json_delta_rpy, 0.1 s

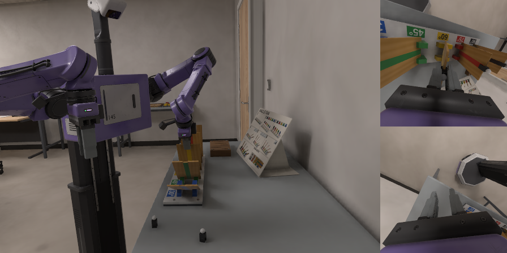R 371 -341 299, 0 1 -100, -94 33 0, 30. L 307 181 179, -25 46 -85, -42 74 52, 15. Base. Camera 940 -719 472, -55 81 -19, 83 56 -5

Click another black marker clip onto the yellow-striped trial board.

{"left": {"position": {"x": -0.1, "y": 0.5, "z": -0.4}, "rotation": {"roll": 0.0, "pitch": -0.2, "yaw": 0.0}, "grip": 0.41}}
